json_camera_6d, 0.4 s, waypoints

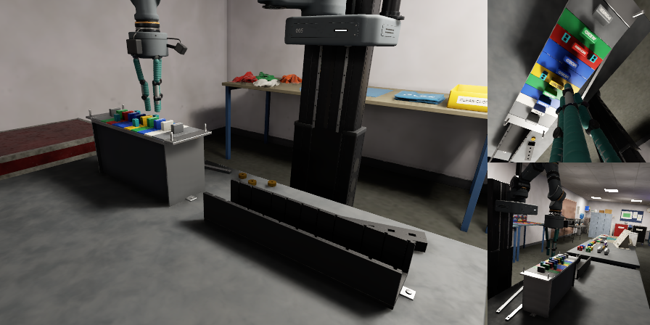R -259 -163 904, -2 93 36, -62 -29 73, 21. Base. Camera 408, 2 -93 -36
{"arm": {"position": [-0.259, -0.163, 0.904], "rotation": [-0.783, 0.211, -0.586, -0.622, -0.289, 0.728], "gripper": 0.021}, "base": [0.000, 0.000, 0.000]}

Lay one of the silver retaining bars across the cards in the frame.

{"arm": {"position": [-0.256, -0.312, 0.846], "rotation": [-0.783, 0.213, -0.585, -0.622, -0.287, 0.728], "gripper": 0.021}, "base": [0.000, 0.000, 0.000]}
